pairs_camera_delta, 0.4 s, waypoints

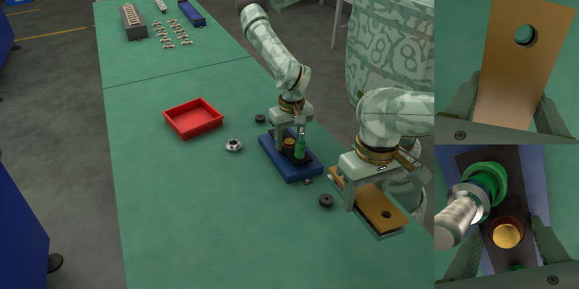R 207 -5 994, 9 78 62, -95 26 -19, 56. L 286 109 681, 9 77 63, -95 26 -18, 56. Base. Camera 687, -8 -78 -62

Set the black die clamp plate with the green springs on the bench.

R: position x=+0 y=-6 z=-3 rotation rx=+0.0 ry=+0.4 rz=+0.3 grip=-10 | L: position x=+0 y=-3 z=-2 rotation rx=-0.1 ry=+0.0 rz=+0.0 grip=-10 | base forward=+0 left=+0 turn_left=+0.0
